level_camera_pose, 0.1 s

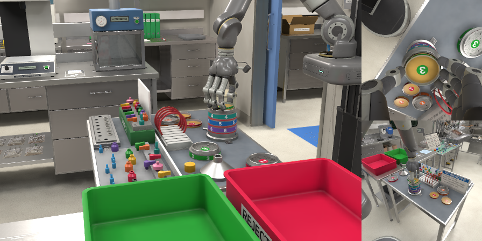R 155 397 1492, -4 100 0, -63 -2 -77, 78, tips 0 -50 176, 30 43 178, 0 52 178, -30 43 178. Base. Camera 539, 0 30 95, 100 1 0
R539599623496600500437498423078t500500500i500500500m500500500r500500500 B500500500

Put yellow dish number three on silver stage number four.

R539600623496600500437498423081t500498500i500502500m500502500r500502500
